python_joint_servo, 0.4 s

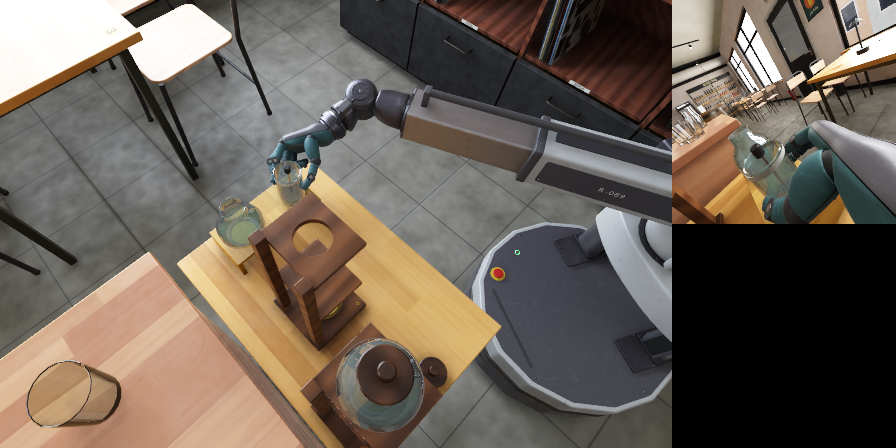R joints 38 90 226 69 -61 -3, 793 -328 105, 45 80 -38, 87 -50 -1, 49, tips 15 13 122, 23 77 123, 6 77 123, -8 30 72, -16 30 63. Torso joints 384. Base. Camera 817 157 789, -11 -46 -88, -96 27 -2
arm.servo_j([0.671, 1.576, 0.226, 1.206, -1.072, -0.053])
arm.gripper.move(0.049)
arm.move_thumb(0.015, 0.013, 0.122)
arm.move_index(0.023, 0.077, 0.123)
arm.move_middle(0.006, 0.077, 0.123)
arm.move_ring(-0.008, 0.030, 0.072)
arm.move_little(-0.016, 0.030, 0.063)
torso.move(0.384)
base.move(0.000, 0.000, 0.000)

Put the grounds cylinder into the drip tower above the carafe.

arm.servo_j([0.671, 1.623, 0.227, 1.184, -1.089, -0.003])
arm.gripper.move(0.034)
arm.move_thumb(0.016, 0.034, 0.118)
arm.move_index(0.022, 0.065, 0.122)
arm.move_middle(0.006, 0.064, 0.120)
arm.move_ring(-0.008, 0.028, 0.066)
arm.move_little(-0.015, 0.030, 0.059)
